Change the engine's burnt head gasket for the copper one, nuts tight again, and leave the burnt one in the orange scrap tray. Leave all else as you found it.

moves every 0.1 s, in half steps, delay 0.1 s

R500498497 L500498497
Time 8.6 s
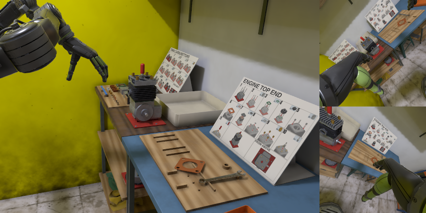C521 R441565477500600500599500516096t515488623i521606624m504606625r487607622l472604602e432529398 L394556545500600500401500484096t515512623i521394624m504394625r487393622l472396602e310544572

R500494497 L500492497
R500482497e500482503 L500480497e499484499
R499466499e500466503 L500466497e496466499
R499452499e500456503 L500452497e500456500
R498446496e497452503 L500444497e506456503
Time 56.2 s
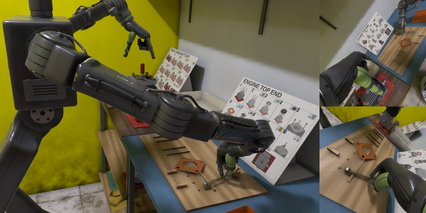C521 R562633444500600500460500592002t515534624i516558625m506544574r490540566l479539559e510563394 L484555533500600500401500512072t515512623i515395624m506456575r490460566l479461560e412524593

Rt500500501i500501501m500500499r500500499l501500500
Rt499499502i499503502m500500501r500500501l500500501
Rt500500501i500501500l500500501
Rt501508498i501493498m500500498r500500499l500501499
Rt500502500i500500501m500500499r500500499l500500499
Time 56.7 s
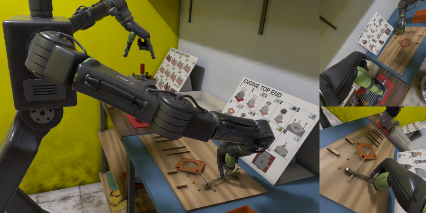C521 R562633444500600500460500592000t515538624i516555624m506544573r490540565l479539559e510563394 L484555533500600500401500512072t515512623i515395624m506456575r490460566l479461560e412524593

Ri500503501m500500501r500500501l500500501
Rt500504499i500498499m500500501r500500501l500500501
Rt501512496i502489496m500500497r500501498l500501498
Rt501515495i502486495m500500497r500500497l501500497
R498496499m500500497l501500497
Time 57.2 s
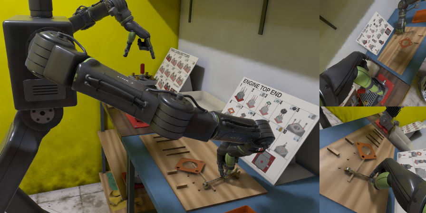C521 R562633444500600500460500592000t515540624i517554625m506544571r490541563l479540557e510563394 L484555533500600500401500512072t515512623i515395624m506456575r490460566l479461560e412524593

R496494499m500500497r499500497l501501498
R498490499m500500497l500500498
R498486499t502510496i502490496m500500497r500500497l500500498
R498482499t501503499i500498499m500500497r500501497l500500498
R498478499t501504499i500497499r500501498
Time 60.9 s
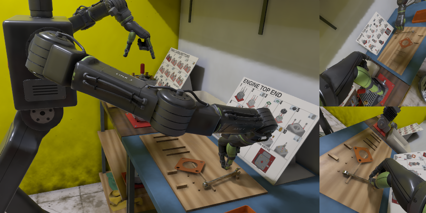C521 R562624444500600500460500592000t515542624i518553626m506544568r490541561l479540555e510559390 L484555533500600500401500512072t515512623i515395624m506456575r490460566l479461560e412524593

hold
hold
hold
hold
hold
hold
hold
hold
hold
Ri501497499
hold
Rt500503498
hold
hold
hold
hold
hold
hold
hold
hold
hold
hold
Rt501504499
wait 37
R480502486508496484500t500503499i500498499
R460504475516494468500t501498500i500502500m500500501r500500501l500499501
R450504467520492463500t500490501i499510501m500500504r500500502l500499502
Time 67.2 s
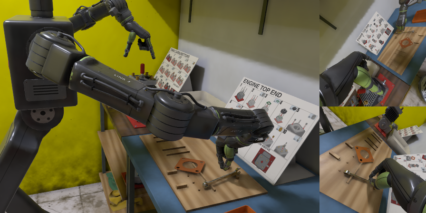C521 R558625442512599505458500591000t515541623i518554626m506544568r490541561l479540555e505560378 L484555533499600500401500512072t515512623i515395624m506456575r490460566l479461560e412524593

R450504469523490461500t500484500i498515500m500500506r500499505l500499504
R452506470523492461500t500486500l501499503
R451508471523492461500t500492500i498506500r500500502l500500502
R451508471522490463500t500498500i499502500r500500501l500500501
R451508471520490463500
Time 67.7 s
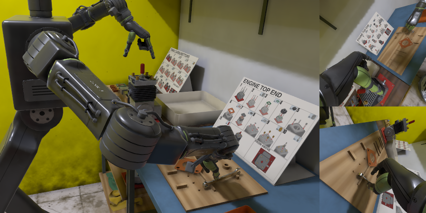C521 R546627434545585527450498587015t515526624i515568626m506544574r490540566l479539559e487559355 L484555532500600500401500512072t515512623i515395624m506456575r490460566l479461560e412524593

R455508473519492464500
R462506476518492468500
R478502485509496480500
Rt500501501
hold
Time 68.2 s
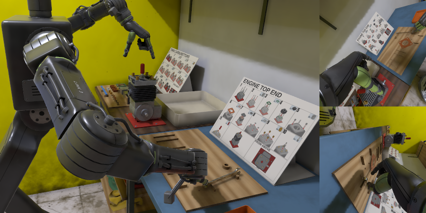C521 R539628429561569538447500585015t515526624i515568626m506544574r490540566l479539560e476557347 L484555532500600500401500512072t515512623i515395624m506456575r490460566l479461560e412524593

R499500502
hold
hold
hold
hold
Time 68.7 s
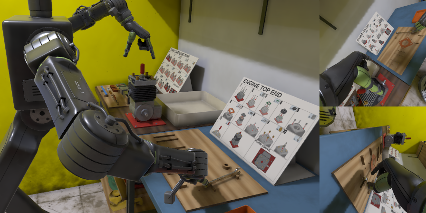C521 R539628429561570538447500585014t515527625i515568626m506544574r490540566l479539560e476557347 L484555532500600500401500512072t515512623i515395624m506456575r490460566l479461560e412524593

hold
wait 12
R504510506t500501500i499499500
R510520512e515518516
R514522514i500499500
R515516512
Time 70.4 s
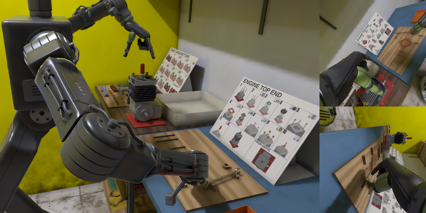C521 R541631431561570538447500585013t515528625i515567626m506544574r490540566l479539560e479560349 L484555532500600500401500512072t515512623i515395624m506456575r490460566l479461560e412524593

R511516510500498500500
R508512507
R505504504
hold
R497498501
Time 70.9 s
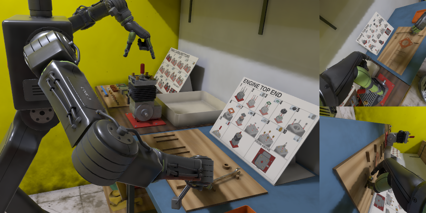C521 R544634433560570539446500584013t515528625i515567626m506544574r490540566l479539560e480564352 L484555532500600500401500512072t515512623i515395624m506456575r490460566l479461560e412524593

hold
Rt500502500i500499500
R498498499t500506500i500495500
hold
Rt500505500i500495500
Rt500505500i501495500
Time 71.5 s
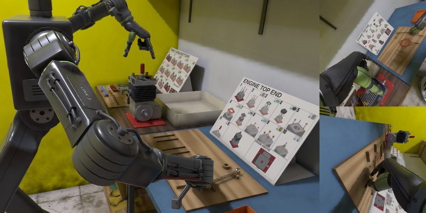C521 R544634433560570539446500584005t515533625i515562626m506544574r490540566l479539560e480564352 L484555532500600500401500512072t515512623i515395624m506456575r490460566l479461560e412524593

Rt500505500i501495500
Rt500505500i501495500
Rt500506500i500494500
Rt500506500i500494500
Rt500507497i501493497
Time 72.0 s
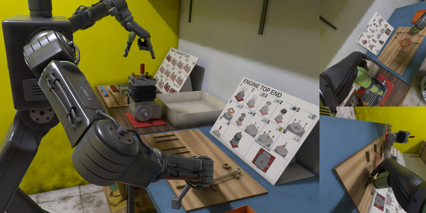C521 R544634433560570539446500584000t515540625i516557627m506544574r490540566l479539560e480564352 L484555532500600500401500512072t515512623i515395624m506456575r490460566l479461560e412524593

Rt501515494i503485493m500500497r500500497l501500497
Rt502520491i504481491
Rm500500497r500500497
Rt501517493i501484493m500500497r500500497l501500497
R497496501t501513495i497487494m500500497
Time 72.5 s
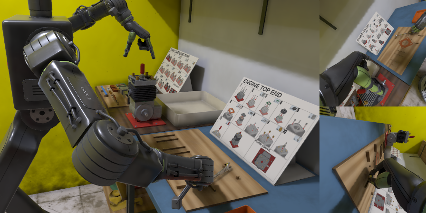C521 R544634433560570539446500584000t515543623i521553625m506544571r491540563l479539556e480564352 L484555532500600500401500512072t515512623i515395624m506456575r490460566l479461560e412524593

R497488501t502513495m500500497r500500497
R500478500t506514495i502487495m500500497r500500497l500500498
R500470500m500500497l500500498
R498464499m500500497r499501497l500501498
R498458499
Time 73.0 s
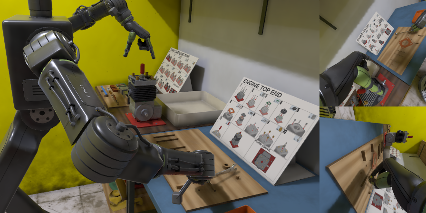C521 R544629433560570539446500584000t514542624i516553625m506544566r491540558l479539553e480560350 L484555532500600500401500512072t515512623i515395624m506456575r490460566l479461560e412524593

R497456501t505518492i503484493m500500497l500501499
R497458501t505522490i503481491m500501498r500501499l500501499
R499462502t506525489i504478490m500501498
R500476500t506527486i504475487r500502499l500501499
R498490499501500498500t506530485i503473485
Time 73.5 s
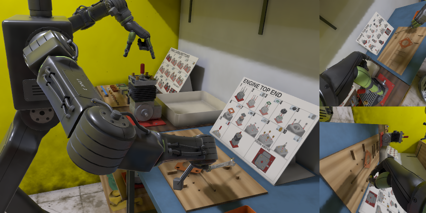C521 R544619433560570539446500584000t514543624i518552625m506545563r490541557l478541551e480556348 L484555532500600500401500512072t515512623i515395624m506456575r490460566l479461560e412524593

Rt507531483i505471483
Ri505472484
hold
hold
hold
hold
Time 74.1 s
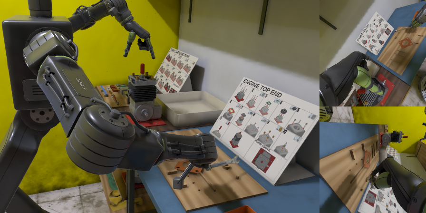C521 R544619433561569539446500584000t514543623i517552625m507545563r490542556l478542551e479556348 L484555532500600500401500512072t515512623i515395624m506456575r490460566l479461560e412524593

hold
hold
Rt509531483
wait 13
Rt510531483
hold
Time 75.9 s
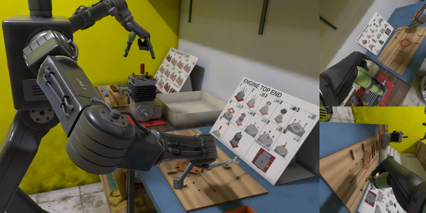C521 R544619433561569539446500584000t514543623i517552625m507545563r490542556l478542551e479556348 L484555532500600500401500512072t515512623i515395624m506456575r490460566l479461560e412524593

hold
hold
hold
hold
hold
